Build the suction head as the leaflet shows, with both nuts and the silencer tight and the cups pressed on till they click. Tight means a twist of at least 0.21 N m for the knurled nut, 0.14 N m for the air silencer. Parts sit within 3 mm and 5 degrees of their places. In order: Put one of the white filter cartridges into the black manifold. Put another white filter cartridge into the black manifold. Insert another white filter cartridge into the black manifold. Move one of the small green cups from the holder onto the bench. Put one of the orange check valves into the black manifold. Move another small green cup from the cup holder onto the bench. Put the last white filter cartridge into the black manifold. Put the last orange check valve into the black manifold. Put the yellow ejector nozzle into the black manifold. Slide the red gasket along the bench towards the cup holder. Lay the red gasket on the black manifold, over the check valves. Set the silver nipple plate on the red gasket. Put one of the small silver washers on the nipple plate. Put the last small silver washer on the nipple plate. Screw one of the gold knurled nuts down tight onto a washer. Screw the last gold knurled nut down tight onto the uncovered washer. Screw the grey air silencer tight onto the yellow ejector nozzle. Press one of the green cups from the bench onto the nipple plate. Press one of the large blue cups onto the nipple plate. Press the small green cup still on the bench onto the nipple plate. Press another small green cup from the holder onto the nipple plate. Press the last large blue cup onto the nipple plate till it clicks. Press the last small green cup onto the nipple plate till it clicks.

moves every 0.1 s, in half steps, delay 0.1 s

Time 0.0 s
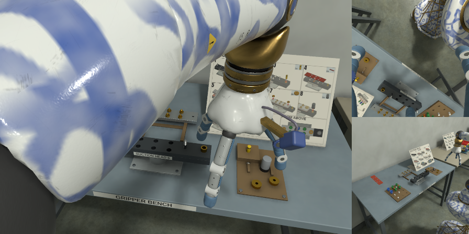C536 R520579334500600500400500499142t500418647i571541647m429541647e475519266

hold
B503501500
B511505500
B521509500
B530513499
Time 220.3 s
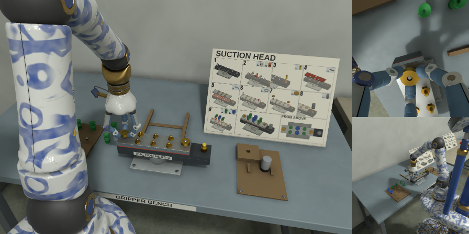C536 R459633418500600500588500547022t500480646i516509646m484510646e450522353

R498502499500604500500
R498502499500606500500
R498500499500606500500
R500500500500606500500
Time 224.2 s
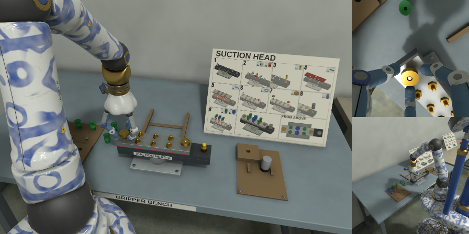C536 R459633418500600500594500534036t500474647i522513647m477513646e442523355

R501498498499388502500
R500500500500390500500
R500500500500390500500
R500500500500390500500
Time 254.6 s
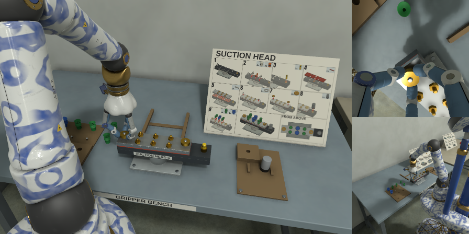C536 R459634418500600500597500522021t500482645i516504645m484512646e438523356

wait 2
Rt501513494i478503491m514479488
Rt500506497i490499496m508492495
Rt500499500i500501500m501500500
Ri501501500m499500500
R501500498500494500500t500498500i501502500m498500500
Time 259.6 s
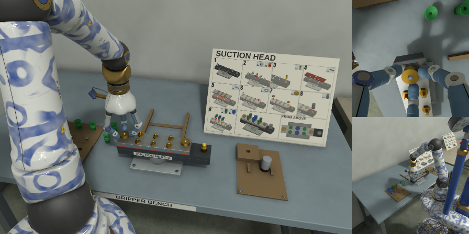C536 R459633418499600500577501564029t500477647i518513646m483515646e442522354

R525472496500486500500
R552476493500472500500i502499500
R579482491500456500500
R597488489500444500500
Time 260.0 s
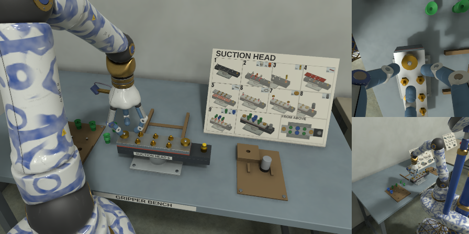C536 R464627417499600500570500572038t500473647i522514646m477514646e444521351

R607494486500436500500
R611498487500428500500m500499500
R611500487500422500500
R611502487501422498500
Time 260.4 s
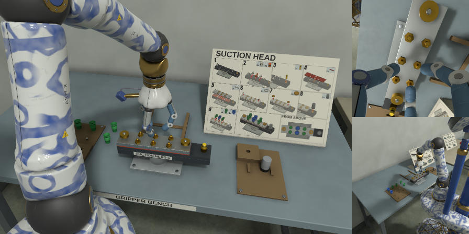C536 R487625414499600500530500595038t500473647i523513646m477514646e450522354

R613504488501422498500
R611504487500422497500
R611506487501422498500
R611508487501422498500
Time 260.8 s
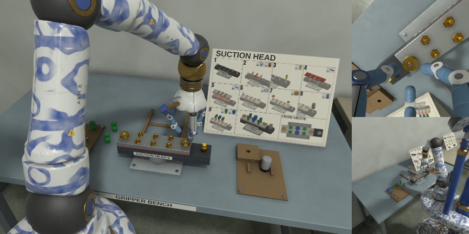C536 R511626411499600500473500596038t500473647i523513646m477513646e459526362

R611510487501422498500
R610512489501424498500
R608516487501422498500e570538523
R608518487501424498500e571542517
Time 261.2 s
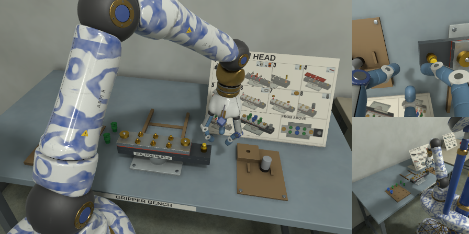C536 R535628408499600500425499566038t500473647i523513646m477513646e473532368

R608522487501430498500e578546512
R605526488502438497500e577548507
R588528492502450497500
R568530495501462498500
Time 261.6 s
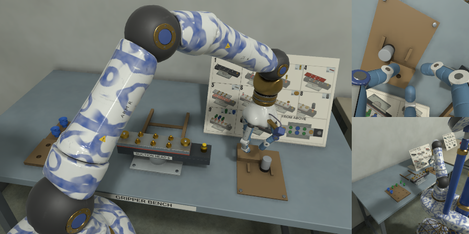C536 R558633404499600500402499520038t500473647i523513646m477513646e490542371

R544528497501476498500
R523526499501488498500
R507516500
hold
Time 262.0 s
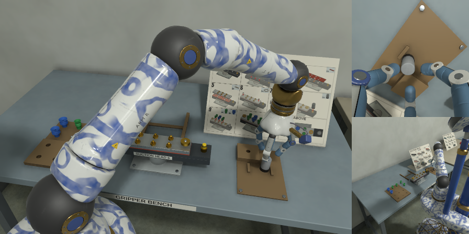C536 R568639403499600500400499500038t500473647i523513646m477513646e499550371

R500500500
hold
hold
R500510503501500498500
R501520506501498498500
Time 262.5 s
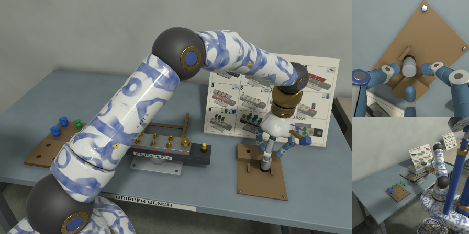C536 R569640403500600500400500500038t500473647i523513646m477513646e499550371

R501526506
R500526503
R500520500
R500512500
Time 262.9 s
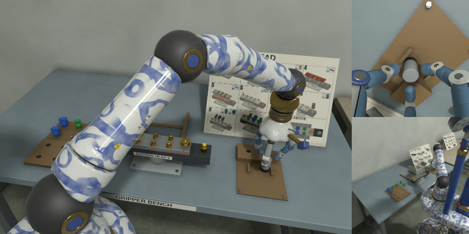C536 R569645404500600500400500499038t500473647i523513646m477513646e500552372

hold
hold
hold
Rt500505500i496498500m504498500
hold
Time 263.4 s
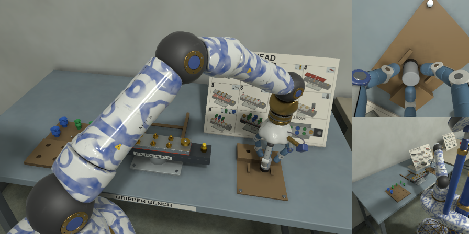C536 R569646404500600501400500499038t500473647i523513646m477513646e501552372

Rt500505500i496498500
Rt500505500i496498500m504498500
Rt500505500i496498500
Rt500505500i496498500m504498500
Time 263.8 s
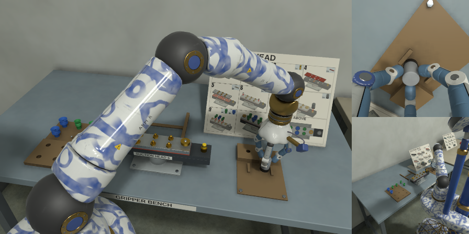C536 R569646404500600501400500499026t500480647i518511646m481511646e500552372

R500492500t500501500i501500500m504498500
R497482500t500504498i496497498m504498498
R492466501502498501500t500509496i489493495m509494495
R483450500502496501500t500512494i484491492m513492493
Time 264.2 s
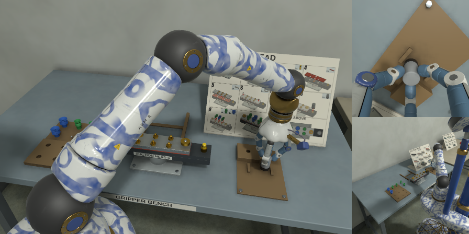C536 R568644404500600501400500499023t500482647i518510647m483510646e500552372

R463440500500494500500t500509496i488493494m510494495
R440436504500494500500t500509496
R422442505500492500500i488493493m511494494
R415452505499490502500t500511495i486492492m513493493
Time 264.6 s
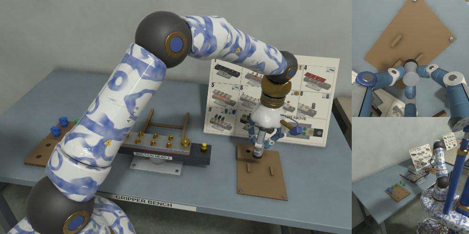C536 R559631405501600502400501495021t500483646i517510646m483510646e492543369

R409460506499490502500t500512494i484491491m514492492e433452481
R406466506499490502500
R404472506499490502500m514492492
R405480505499492502500
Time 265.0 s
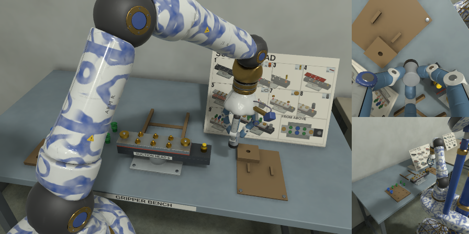C536 R539623406501600502401501487021t500483646i517510646m484509646e478531364

R418488504499494502500
R433494503499496502500
R453502503499496502500
R472506502
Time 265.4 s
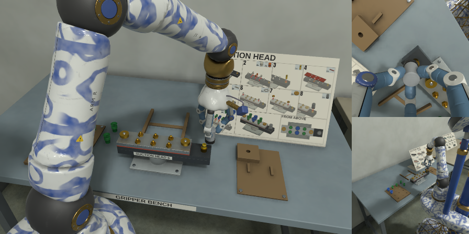C536 R523621407501600501401501483021t500483646i517510646m484509646e468525357

R487506501
R494504501
hold
hold
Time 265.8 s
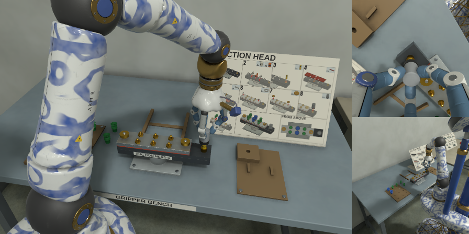C536 R520622407500600501402501482021t500483646i517510646m484509646e466525356

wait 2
R502502501
R503506502
R502508501
R500510500
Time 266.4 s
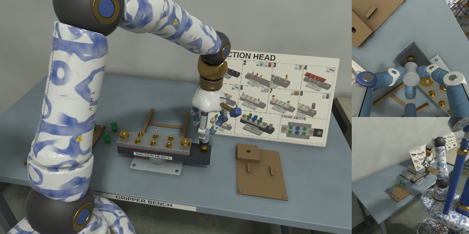C536 R521623408500600501402500482021t500483646i517510646m484509646e467525357

R501510498
R501510498
R500508500
R500508500
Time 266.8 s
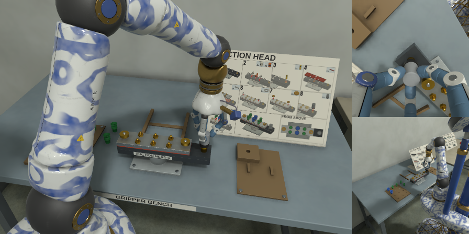C536 R521625408500600501402500482021t500483646i517510646m484509646e467525358

R500510500
R500510500
R500508500
R500508500
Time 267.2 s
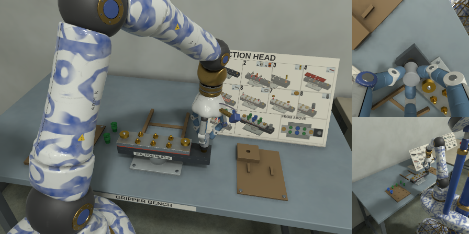C536 R521627408500600501402500482021t500483646i517510646m484509646e468526359

R500510500
R500510500
R500510500i485490492m515492493
R500500500
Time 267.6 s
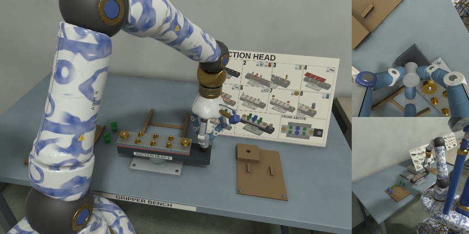C536 R521628408500600501402501482021t500483646i516510645m483509645e468526359

hold
hold
hold
hold
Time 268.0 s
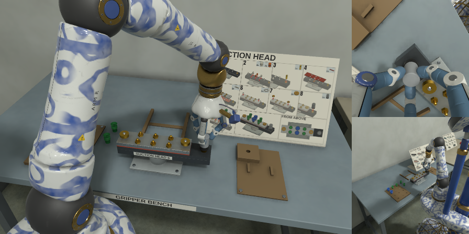C536 R521628408500600501402500482021t500483646i516510646m483509646e468526359

hold
R500500497
Ri486490492m516493492
R500502497
R500504497
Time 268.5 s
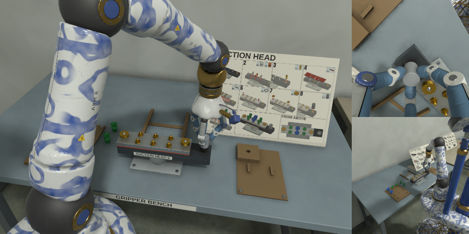C536 R521628407500600501402500482021t500483646i517510646m484510646e468526359

R500506497
R498506499
R500506500
hold
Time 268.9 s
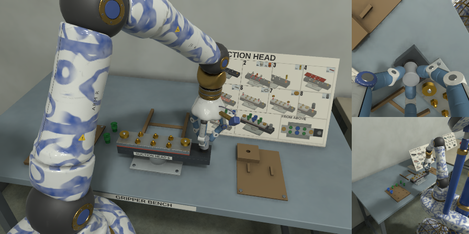C536 R521629408500600501402500482021t500483646i517509646m484509646e468526359

hold
R500502497499546502500t500513494i483490491m516492491
R500502497499590502500t500514493i482490490m517491490
R500502497500608500500
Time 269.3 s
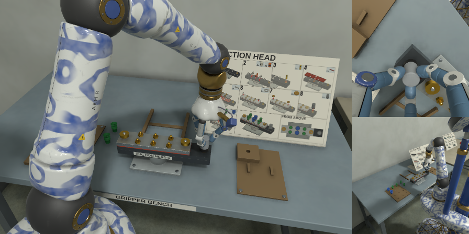C536 R521629408500600501400500504021t500483646i517509646m484510645e468526360

R500502497500610500500
R498502499500612500500
R498502499499612502500
R498500499499612502500
